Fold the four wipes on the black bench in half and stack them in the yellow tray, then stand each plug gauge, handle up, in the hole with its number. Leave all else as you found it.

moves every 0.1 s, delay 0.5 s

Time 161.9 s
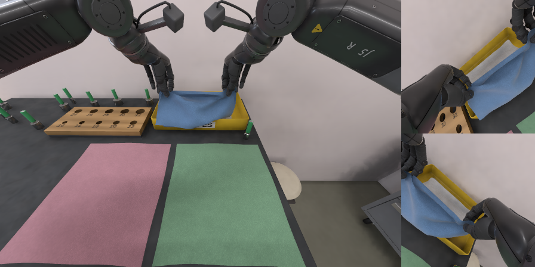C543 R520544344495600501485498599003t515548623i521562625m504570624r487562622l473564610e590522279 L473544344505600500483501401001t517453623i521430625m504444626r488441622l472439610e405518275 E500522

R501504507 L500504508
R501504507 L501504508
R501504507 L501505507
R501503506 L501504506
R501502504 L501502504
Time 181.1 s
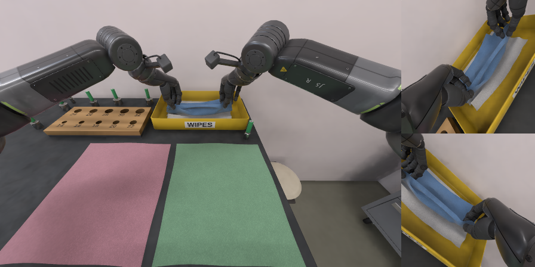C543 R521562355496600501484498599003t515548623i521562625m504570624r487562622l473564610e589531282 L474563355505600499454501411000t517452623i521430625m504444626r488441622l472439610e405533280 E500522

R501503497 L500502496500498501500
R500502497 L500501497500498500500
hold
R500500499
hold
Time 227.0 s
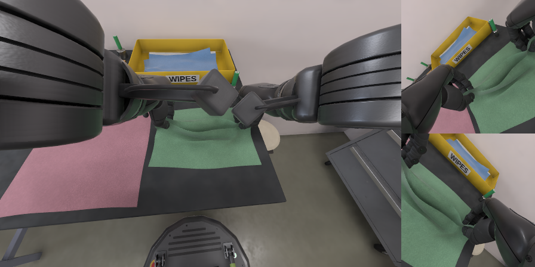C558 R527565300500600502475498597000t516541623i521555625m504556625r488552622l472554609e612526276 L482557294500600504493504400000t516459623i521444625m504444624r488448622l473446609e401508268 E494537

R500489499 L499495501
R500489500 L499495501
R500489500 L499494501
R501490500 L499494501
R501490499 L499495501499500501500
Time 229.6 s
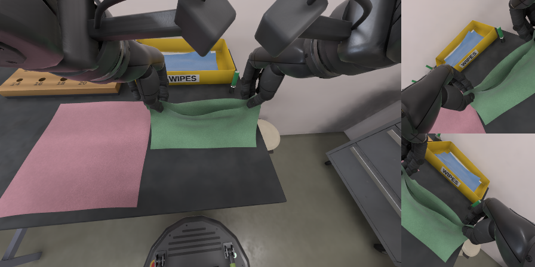C558 R526547303498600502476497597000t516541623i521555625m504556625r488552622l472554609e610518275 L480547299502600502493502400000t516459623i521444625m504444624r488448622l473446609e398506264 E494537

R491481508 L491482509501500499500
R488481511502499501500 L487481511502501500500
R485482513502499500500 L485481513e492500493
R484481514502499500500 L484481514502502500500e491500492
R484481514502498500500 L485481514502502500500
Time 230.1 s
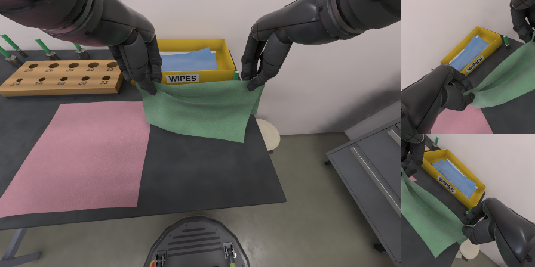C558 R524540306497600502475497597000t516541623i521555625m504556625r488552622l472554609e608516276 L478539302503600503492503400000t516459623i521444625m504444624r488448622l473446609e397505263 E494537

R485481514502498501500 L485482513502502500500
R485482513502498501500 L485482513502501499500
R486482515502499501500 L485483515502501499500
R490488520503498501500e487495505 L489488521503502500500
R494494527503498501500 L494494527503503500500
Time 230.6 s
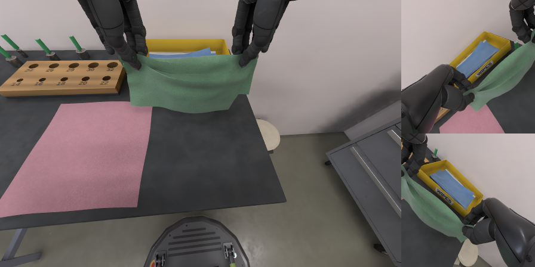C558 R517530313496600505473494596000t516541623i521555625m504556625r488552622l472554609e600511280 L471530309504600505490506401000t516459623i521444625m504444624r488448622l473446609e394505259 E494537

R498499531502497501500 L498499531502503500500
R498500533502497501500 L498499533502503500500
R498499532502497501500 L497499533503503500500
R498499531503497501500 L497499531e507504509
R497499531503497501500 L497499531503502499500e508504510
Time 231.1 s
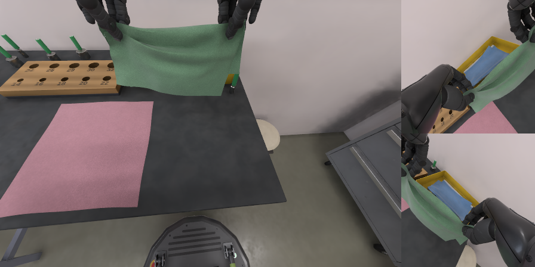C558 R512524323495600508470491595000t516541623i521555625m504556625r488552622l472554609e594508282 L465524319505600509487509401000t516459623i521444625m504444624r488448622l473446609e393507260 E494537

R497499532503497501500 L498498532503503499500e510505512
R498499533503498501500 L498499532503503499500e510506512
R498500531502498501500 L497500531502503500500
R498500528502498501500 L497500528502502500500
R498501524502498500500 L498501524502502500500
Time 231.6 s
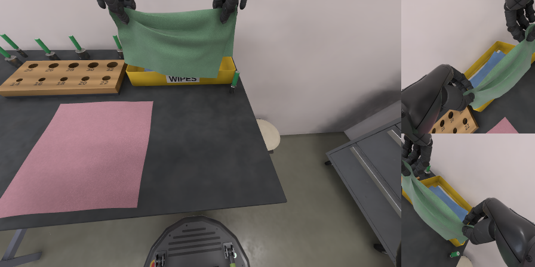C558 R510524339493599511465488593000t516541623i521555625m504556625r488552622l472554609e590512286 L464524334505599511483512402000t516459623i521444625m504444624r488448622l473446609e396509264 E494537

R498502521 L498503521
R498503521502499501500 L498503521502501500500
R498503521 L498503521502501499500
R499503521501499501500 L498503521502501499500
R498502521501499500500 L498503521
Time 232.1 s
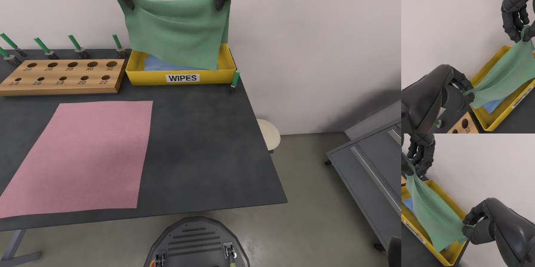C558 R509524352491599513462485591000t516541623i521555625m504556625r488552622l472554609e586513288 L463524348507599514479515403000t516459623i521444625m504444624r488448622l473446609e400511268 E494537

R498503521502499500500 L498503521502501500500
R498503521502499501500 L498503521e514503510
R499503521502499501500 L498502521502501500500e515502510
R499502521 L499502521e516503509
R498503520501499500500 L498503520501501500500e517504510
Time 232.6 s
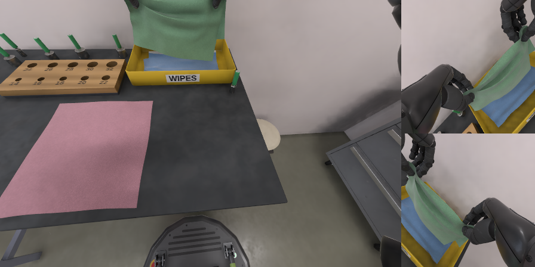C558 R508526364490598514460483590000t516541623i521555625m504556625r488552622l472554609e580516292 L462526360508598516477517404000t516459623i521444625m504444624r488448622l473446609e405514274 E494537

R498502517501499500500 L499503517501501500500
R499501512 L498501512
R500500506 L500500506
L500499501501500500500
R500498499501500500500 L501499499
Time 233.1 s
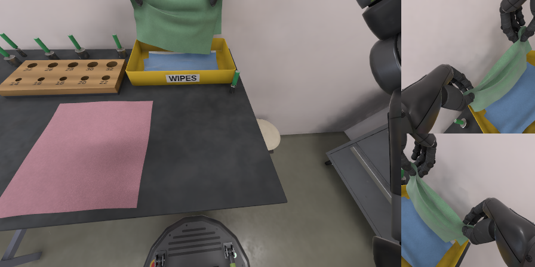C558 R507528374489598516459481589000t516541623i521555625m504556625r488552622l472554609e575517294 L461528370508598517475519405000t516459623i521444625m504444624r488448622l473446609e410515277 E494537

hold
hold
hold
hold
L501498498
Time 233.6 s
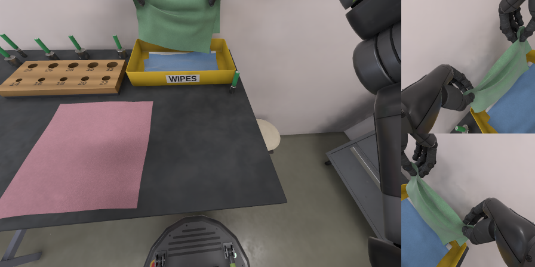C558 R507529379489598517459480589000t516541623i521555625m504556625r488552622l472554609e570518295 L461529375508598518475520405000t516459623i521444625m504444624r488448622l473446609e415516279 E494537

R501498498
hold
hold
R500499499
hold
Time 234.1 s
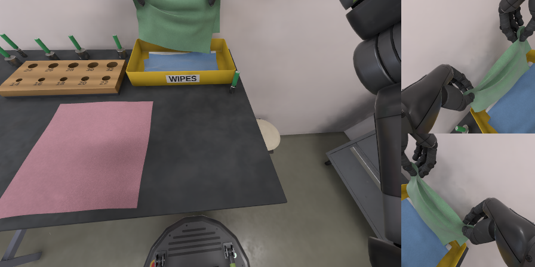C558 R507529379489598517458480589000t516541623i521555625m504556625r488552622l472554609e570518295 L460529375508598518475520405000t516459623i521444625m504444624r488448622l473446609e414516279 E494537

hold
E504491
E512469
E520446
E523437
E519449
hold
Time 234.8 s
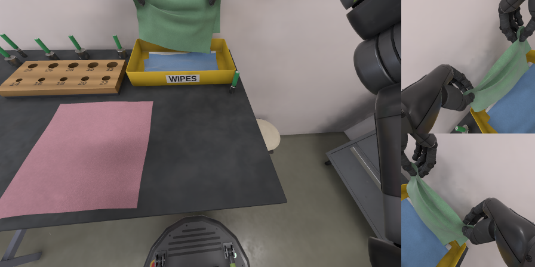C558 R507529379489598517459480589000t516541623i521555625m504556625r488552622l472554609e570518295 L461529375508598518475520405000t516459623i521444625m504444624r488448622l473446609e415516279 E494537

hold
hold
hold
hold
hold
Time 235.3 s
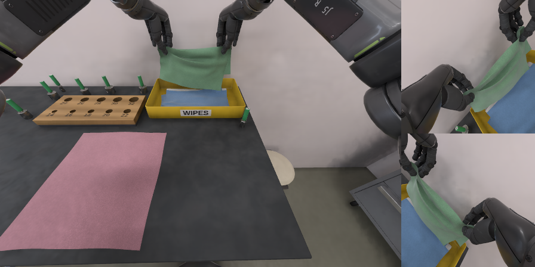C544 R520533374491598518466480592000t516541623i521555625m504556625r488552622l472554609e576522285 L474533374510598518466520408000t516459623i521444625m504444624r488448622l473446609e419520283 E499523

R501499500500501500500 L501499499500499499500
R503499501500503501500 L503499500500497499500
R504498503500505501500 L504500500500495500500
R505498504500507500500 L505500501500493501500
R506498505500508500500 L506500501500492500500
R506498505500508500500 L506500501500492500500
R506498505500508500500 L506501501500492500500
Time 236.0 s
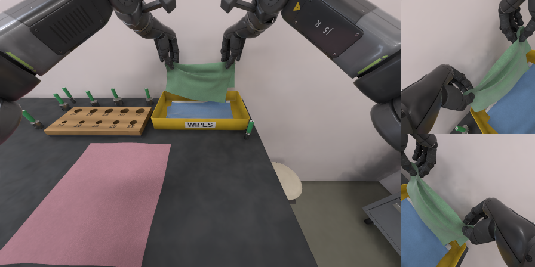C543 R522534374491598518468480592000t516541623i521555625m504556625r488552622l472554609e577523284 L475533374510598518466520408000t516459623i521444625m504444624r488448622l473446609e420521283 E500522

R505499504500507500500 L506501501501492500500
R503502501500505500500 L504502499
R501505497 L502503497500498500500
R500507495 L500504497
R501507495 L499504497
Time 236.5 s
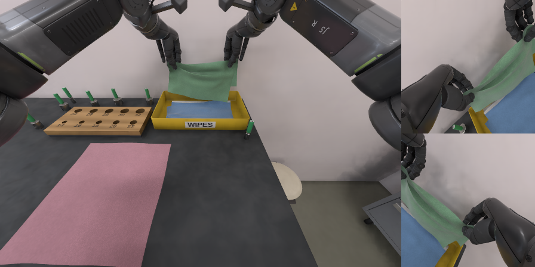C543 R524533376492598519478480596000t516541623i521555625m504556625r488552622l472554609e575522284 L478534375508598518476520405000t516459623i521444625m504444624r488448622l473446609e423520284 E500522

R500507495 L499504497
R499506494 L499504497
R500506492 L500504496
R500507490 L500504495
R500508489 L500505494
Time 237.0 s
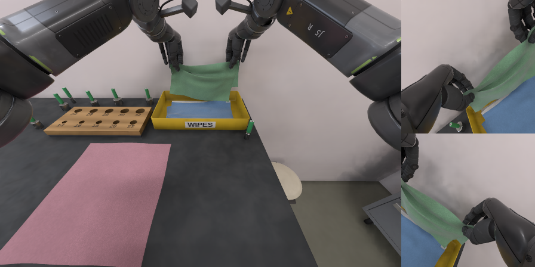C543 R526535377494598519485480597000t516541623i521555625m504556625r488552622l472554609e575522284 L479536375507598519483520403000t516459623i521444625m504444624r488448622l473446609e424520284 E500522

R500508490 L500505494
R500508490 L500505494
R500508490 L500504494
R500508489 L500504494
R500508489 L500504494
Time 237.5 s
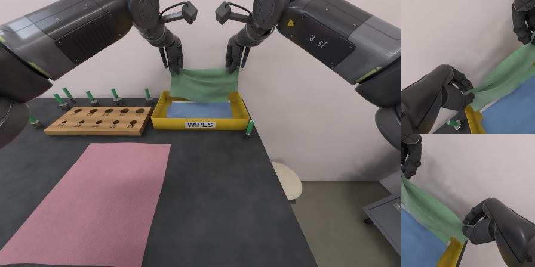C543 R526539374494598519485480597000t516541623i521555625m504556625r488552622l472554609e580524283 L479538374507598519483520403000t516459623i521444625m504444624r488448622l473446609e422521284 E500522

R500506491 L499504495
R499504493 L499502496
hold
L500499498
R500499499
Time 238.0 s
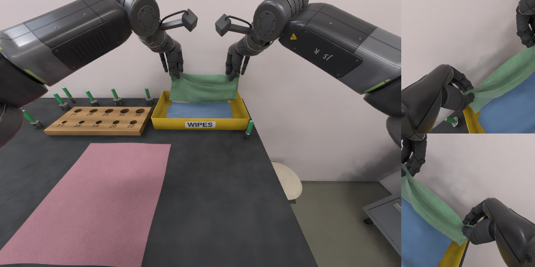C543 R526544369494598519485480597000t516541623i521555625m504556625r488552622l472554609e586526282 L479541371507598519483520403000t516459623i521444625m504444624r488448622l473446609e419522283 E500522

hold
L500499499
hold
hold
hold
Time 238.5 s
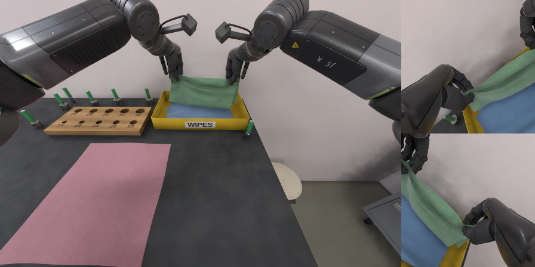C543 R526546367494598519485480597000t516541623i521555625m504556625r488552622l472554609e587527282 L479543370507598519483520403000t516459623i521444625m504444624r488448622l473446609e418523283 E500522

hold
R499499500500499500500 L500499499
R498500502 L499499500500501500500
R497501505500497500500 L498500500500503500500
R496501507500496500500 L497500501500504500500
R496501508501496500500 L497501501501504501500e499501500
R495501507501496500500 L497500501501504501500
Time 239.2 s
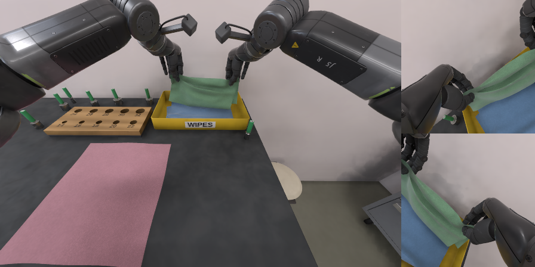C543 R526546367494598519485480597000t516541623i521555625m504556625r488552622l472554609e587527282 L479543371507598519483520403000t516459623i521444625m504444624r488448622l473446609e418523283 E500522

R496501507501496500500 L497500500500504500500
R496500507500496500500 L497500501500504500500
R496501507500496500500 L497501501500504500500
R495502506500496500500 L497501501500504500500
R496503505500497500500 L497501501500504500500
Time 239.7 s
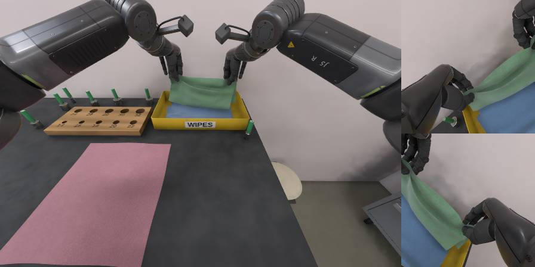C543 R524546371493598519480480596000t516541623i521555625m504556625r488552622l472554609e584528283 L478543371507598519478520404000t516459623i521444625m504444624r488448622l473446609e417523283 E500522

R496503504500497500500 L497502501500504500500
R496503504501496500500 L498502500500503500500
R496503504501496500500 L498501500500503500500
R497502504500497500500 L498500500500503500500
R498501502500498501500 L498500500
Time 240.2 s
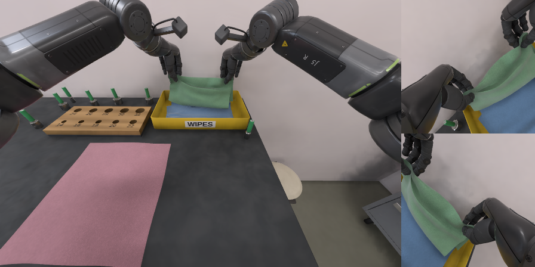C543 R522548374492598518473480594000t516541623i521555625m504556625r488552622l472554609e581529285 L477544372508598518472520406000t516459623i521444625m504444624r488448622l473446609e416524283 E500522

L499500499500501500500
R500499499 L500499499
hold
hold
R500499499
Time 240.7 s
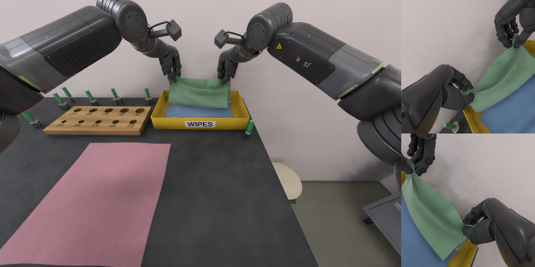C543 R520549377491598518468480593000t516541623i521555625m504556625r488552622l472554609e579530286 L476545373509598518467520408000t516459623i521444625m504444624r488448622l473446609e415526283 E500522

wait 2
R500500500500500499500
R499502501 L500500499501501500500
R498503502
R498503502 L500500499500501499500
R499503500 L500500498
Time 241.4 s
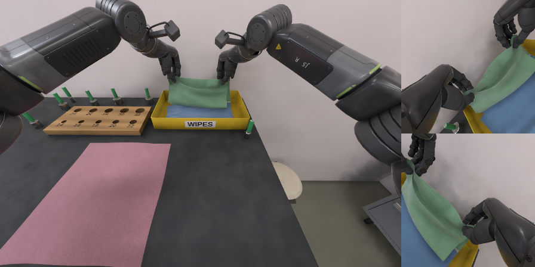C543 R520550377490598518468480592000t516541623i521555625m504556625r488552622l472554609e578531286 L475545373509598517466519408000t516459623i521444625m504444624r488448622l473446609e415526283 E500522

R500503496 L500502496
R500504493 L500504495
R500503492 L500504494
R500503491499501500500 L500504493500499500500
R500502490499502499500 L500504491500497500500
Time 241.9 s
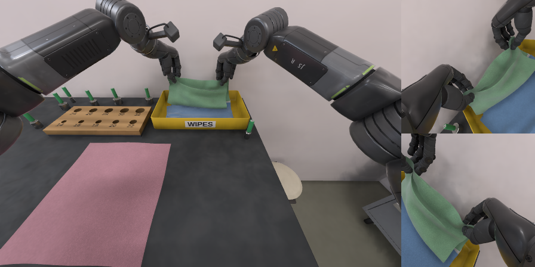C543 R519551378491598518467480592000t516541623i521555625m504556625r488552622l472554609e577531286 L476545373510598518465520408000t516459623i521444625m504444624r488448622l473446609e415526283 E500522

R500501490500503500500 L500505489500496500500
R500501490500503500500 L500505488500496500500
R500502489500504500500 L500507488500497500500
R500505487500504500500e507498497 L501509487500497500500
R501506486500504500500 L500510486500496500500
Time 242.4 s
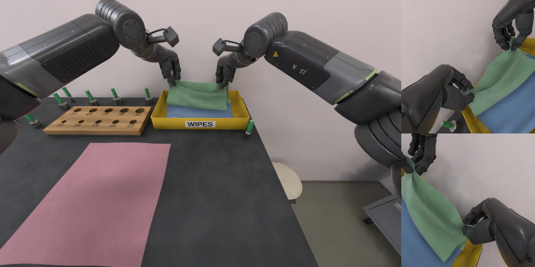C543 R519554375491598517469481593000t516541623i521555625m504556625r488552622l472554609e580532286 L476548371510598518467520408000t516459623i521444625m504444624r488448622l473446609e412528282 E500522

R501507486500503500500 L500510486500496500500
R501506488500503500500 L500509487500497500500
R500506490 L499509490500498501500e495500497
R501505493500502500500 L499507492500498500500
R500505493500502500500 L499506493500498500500
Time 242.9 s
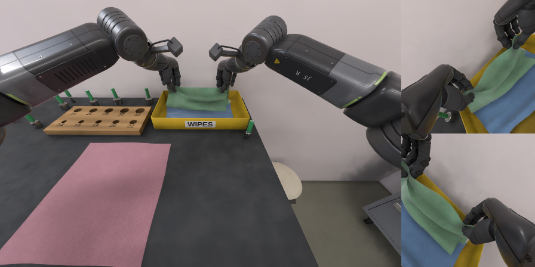C543 R519556371492598518474480594000t516541623i521555625m504556625r488552622l472554609e583532285 L476552366509598518472520406000t516459623i521444625m504444624r488448622l473446609e408528281 E500522

R500506492500503500500 L499507492499498500500
R500506492 L499508492500498500500
R500504493500502500500 L500506493500498500500
R501503495 L500504494
R500501496 L500501497500499500500
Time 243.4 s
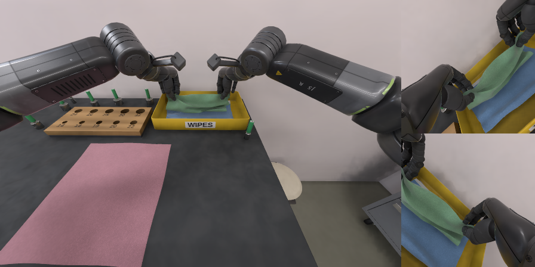C543 R520560366493598519478480596000t516541623i521555625m504556625r488552622l472554609e588533283 L475557361508598519476521405000t516459623i521444625m504444624r488448622l473446609e404529279 E500522

L500500498
hold
hold
R500498498 L500499498
R501498496500501500500 L500499497
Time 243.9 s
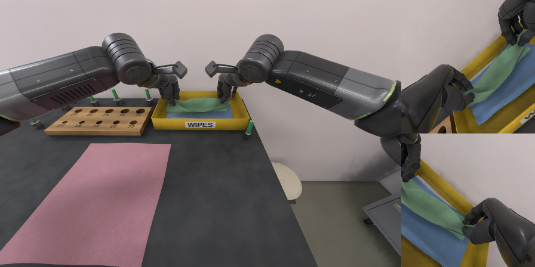C543 R519562364493598519481480596000t516541623i521555625m504556625r488552622l472554609e589533283 L475560359508598519479520404000t516459623i521444625m504444624r488448622l473446609e403530279 E500522

R501498493 L500499496500499501500
R501499491500501500500 L500500494500498501500
R501499491500501500500 L500500494
R502499491500502500500 L499501494500498500500
R501499491 L499500494
R501499491500501500500 L500500494500499500500
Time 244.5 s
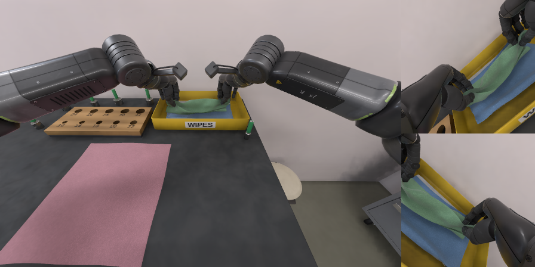C543 R520562363494598519482480596000t516541623i521555625m504556625r488552622l472554609e589533282 L475561358508598519479520404000t516459623i521444625m504444624r488448622l473446609e402530279 E500522

R501499491500501500500 L500501494500499500500
R501500492 L500502494
R501501492 L500503494
R501502492 L500502494
R502502492 L500502494
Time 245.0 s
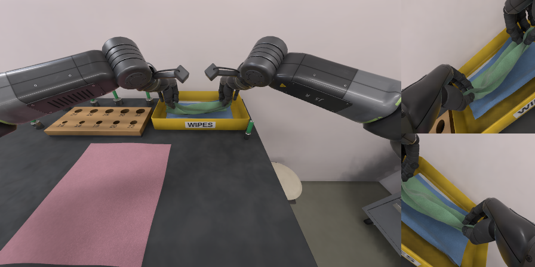C543 R520562359494598519484480597000t516541623i521555625m504556625r488552622l472554609e591533281 L475561356506598519482520404000t516459623i521444625m504444624r488448622l473446609e402530278 E500522

R502502492500501500500 L500502494500499500500
R501501493 L499501495
R500500495 L500501495
R500499497
hold
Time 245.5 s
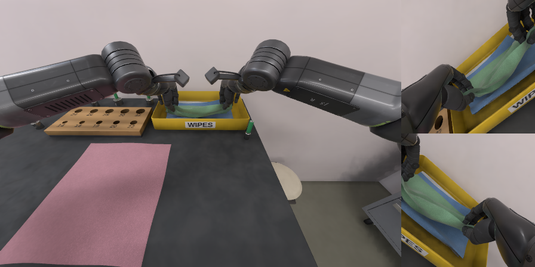C543 R521563356494598519485480597000t516541623i521555625m504556625r488552622l472554609e594533280 L475563353506598519483520404000t516459623i521444625m504444624r488448622l473446609e401530278 E500522

hold
hold
hold
R500495501 L500495502500501500500
R500491504500499500500 L500491505
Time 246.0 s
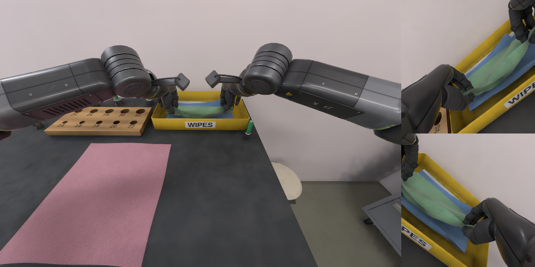C543 R521564354494598519485480597000t516541623i521555625m504556625r488552622l472554609e595533279 L474564352506598519484520403000t516459623i521444625m504444624r488448622l473446609e400531277 E500522

R501486508 L500485509500502500500
R502483510500498500500 L501482511500502500500
R502480512 L501480513500503500500e510493504
R502480512501498500500 L501480513e511492504
R501480511501498500500 L501480514501502500500e511493504
R501480511 L502480513501503500500
R502476513500498500500 L502479514500503500500
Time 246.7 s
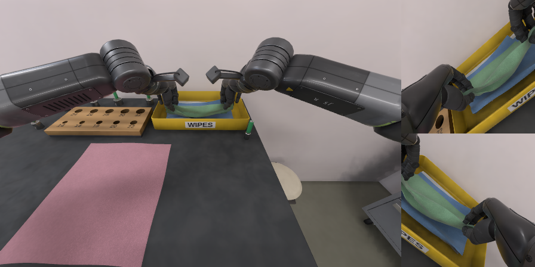C543 R521561355494598519485481597000t516541623i521555625m504556625r488552622l472554609e594532280 L474561354506598519482520404000t516459623i521444625m504444624r488448622l473446609e401530278 E500522

R504475515500498500500 L503477514500504500500
R504474516500497500500 L504477515500504500500
R504473516 L504477515501504500500
R503473516501498500500 L504477515501503500500
R504474515501498500500 L504478514501504500500
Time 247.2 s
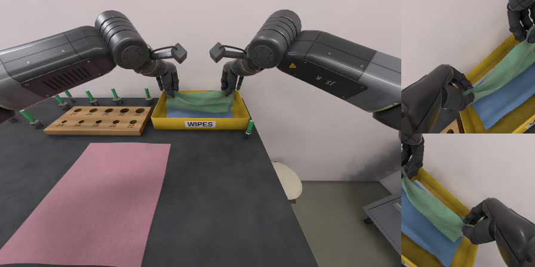C543 R522552361493598519482480596000t516541623i521555625m504556625r488552622l472554609e590529281 L475552360507598519478520404000t516459623i521444625m504444624r488448622l473446609e405526279 E500522

R504480514501497500500 L503484511501503499500
R503487513502498500500 L502490509502503499500
R502492513502498501500 L501494508
R502493513502498501500 L502494507502502500500
R503492513502498501500 L503494507502502500500
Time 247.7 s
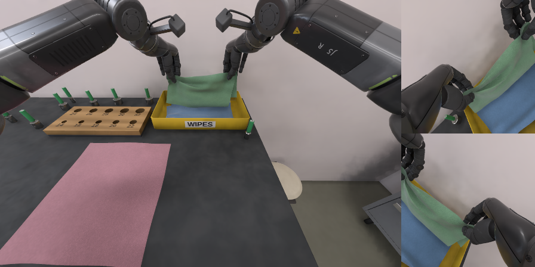C543 R523540369493598518478481596000t516541623i521555625m504556625r488552622l472554609e583524282 L477542368508598518472520406000t516459623i521444625m504444624r488448622l473446609e414523282 E500522

R502493512502498500500 L502494506502502499500
R502494509502498500500 L502495505
R501495506 L501496503501501500500
R501496503 L501497501501501500500
R500498500501500500500
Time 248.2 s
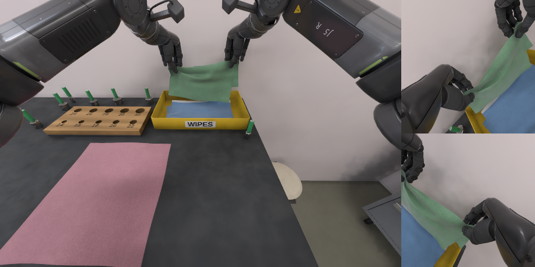C543 R525534376491598520474479594000t516541623i521555625m504556625r488552622l472554609e577522284 L478537373510598519468521408000t516459623i521444625m504444624r488448622l473446609e419522283 E500522

hold
hold
L500499499
hold
hold
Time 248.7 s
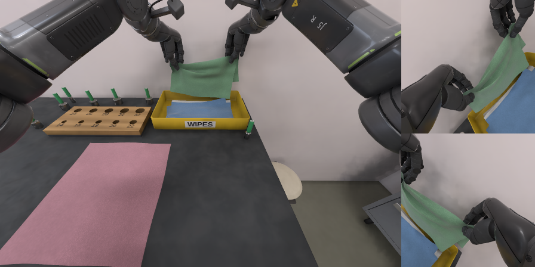C543 R526531381490597521472477593000t516541623i521555625m504556625r488552622l472554609e571522285 L479535376511597521466523409000t516459623i521444625m504444624r488448622l473446609e422522284 E500522

hold
hold
hold
R501503499500498500500 L500503498500499500500
R501508498500497500500 L500506498500498500500
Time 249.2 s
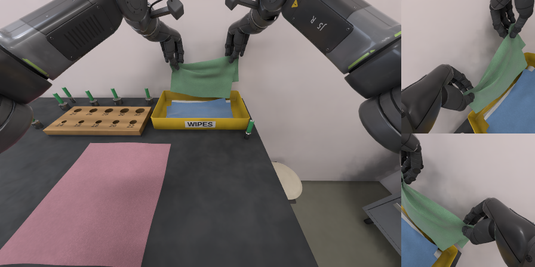C543 R526532381490597522472476593000t516541623i521555625m504556625r488552622l472554609e572522285 L479535376511597521466524409000t516459623i521444625m504444624r488448622l473446609e422523284 E500522

R501512495499497500500 L500508498e499502501
R500511492 L500507498499499500500e500501500
R500510489498500500500 L499505498
R500510488 L500504497498500501500
R499511487 L499505497
R499512487499500500500 L499505498
R498512486499500499500 L498504498499500500500
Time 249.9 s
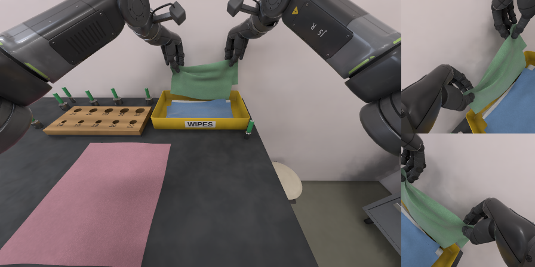C543 R526536380490597521469477592000t516541623i521555625m504556625r488552622l472554609e575524285 L479538376511597521468523408000t516459623i521444625m504444624r488448622l473446609e421523284 E500522

R498512485498500499500 L498503497
R498511485 L498503497499500500500
R498511486 L498503498
R496509494499499500500 L498503500
R494507501 L497503501
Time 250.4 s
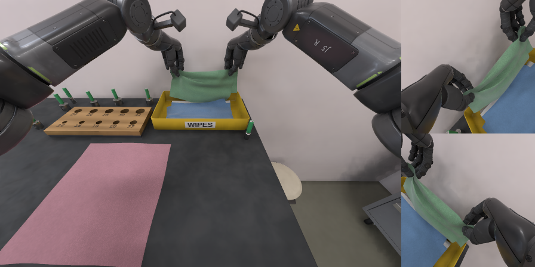C543 R526541376490598519469478593000t516541623i521555625m504556625r488552622l472554609e581527284 L479541376510598519467521408000t516459623i521444625m504444624r488448622l473446609e420524284 E500522

R491505506500499500500 L495503502500501500500
R491505507 L495503502
R491505507500499500500 L496502502500501500500
R492505506500499500500 L497503501500501500500
R494505503 L497503499
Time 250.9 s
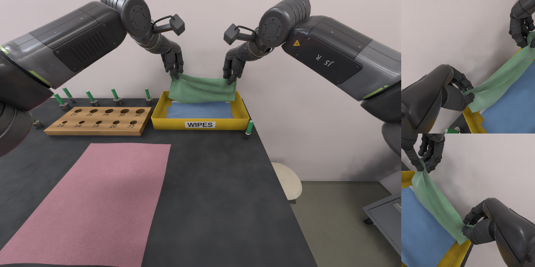C543 R524547371490598517469481593000t516541623i521555625m504556625r488552622l472554609e585529283 L478543376510598518467520408000t516459623i521444625m504444624r488448622l473446609e419525285 E500522

R498505499 L498504496
R499505497 L499504494
R499505496 L500505493
R499505493500501500500 L500505492500499500500
R500505490500502500500 L500505490500497500500
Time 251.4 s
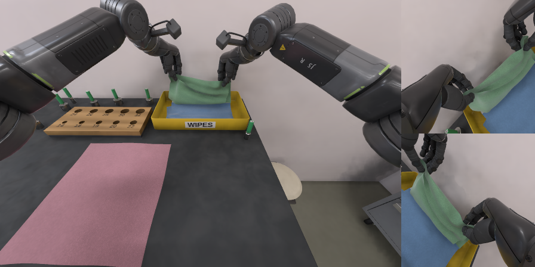C543 R520550374490598517467481593000t516541623i521555625m504556625r488552622l472554609e581531285 L476545377510598517466520408000t516459623i521444625m504444624r488448622l473446609e419526285 E500522

R500504488500504500500 L500505489500496500500
R500503488500504500500 L500505488500496500500
R500504487500504500500 L499507487500497500500
R500505487500503500500 L499509486500497500500
R500507486500503500500 L500510486500497500500e491500496
